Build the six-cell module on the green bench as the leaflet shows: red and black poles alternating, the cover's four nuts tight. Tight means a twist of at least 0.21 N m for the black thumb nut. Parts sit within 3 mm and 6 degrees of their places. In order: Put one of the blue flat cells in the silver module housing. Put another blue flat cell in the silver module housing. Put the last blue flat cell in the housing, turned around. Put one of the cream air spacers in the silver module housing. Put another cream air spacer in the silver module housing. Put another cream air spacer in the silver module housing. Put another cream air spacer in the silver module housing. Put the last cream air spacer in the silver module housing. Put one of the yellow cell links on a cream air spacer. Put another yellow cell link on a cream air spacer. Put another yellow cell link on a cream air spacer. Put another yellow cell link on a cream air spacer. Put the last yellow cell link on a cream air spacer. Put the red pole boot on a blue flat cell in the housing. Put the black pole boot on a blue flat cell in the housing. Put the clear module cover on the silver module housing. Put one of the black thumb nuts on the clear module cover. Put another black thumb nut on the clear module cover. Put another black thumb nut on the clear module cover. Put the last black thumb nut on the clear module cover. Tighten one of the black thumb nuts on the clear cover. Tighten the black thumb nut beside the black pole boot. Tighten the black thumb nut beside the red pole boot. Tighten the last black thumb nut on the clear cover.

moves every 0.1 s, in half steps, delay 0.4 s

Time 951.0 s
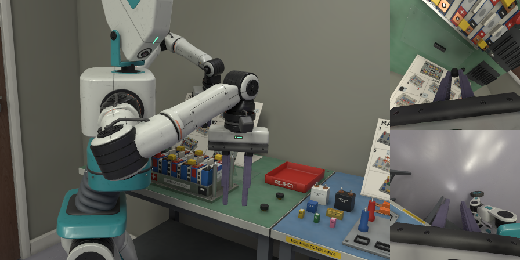C513 R525594465500600500400500509031e468552424 L513595650499591542400500498021e466509674

L515520397496604500500e510512504
L509520395498606500500e510516506
L501520392498606500500e512520507
L493518390498604500500e514522507
L483518393498602500500e516522503
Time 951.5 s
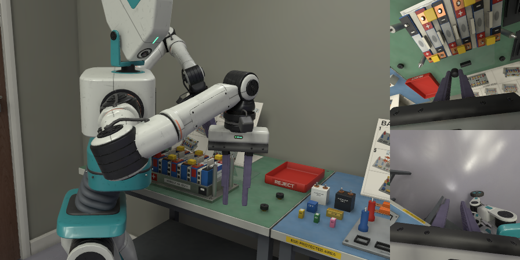C513 R525594465500600500400500509031e468552424 L520600619536591519454499589021e472510672

L477516401498594500500e518512495
L480512427498570500500e514504491
L486508455498544502500e510504496
L493504478498520502500
hold
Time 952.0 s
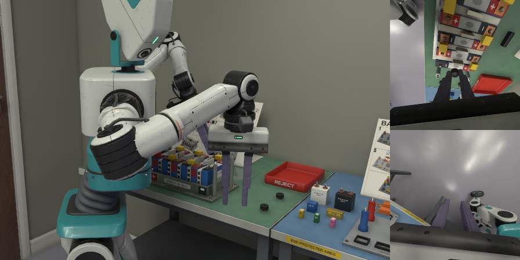C513 R525594465500600500400500509031e468552424 L516605593538591485540499592021e477514671

hold
hold
hold
hold
L502500502
hold
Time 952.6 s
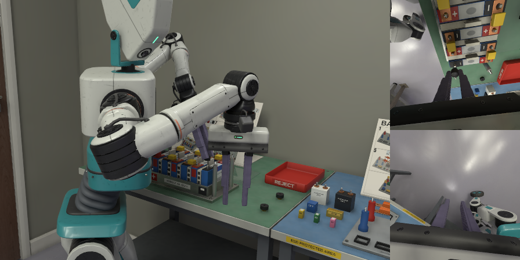C513 R525594465500600500400500509031e468552424 L514606587533591477557500582021e478514670

hold
L500502500
L500510500
L500520502
L500524502
L500522500
L500520500
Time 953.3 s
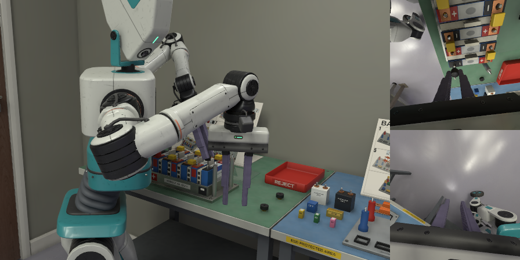C513 R525594465500600500400500509031e468552424 L514607587533591477557500582021e479515670

L500518500
L498514500
L500510500500500500511
hold
hold
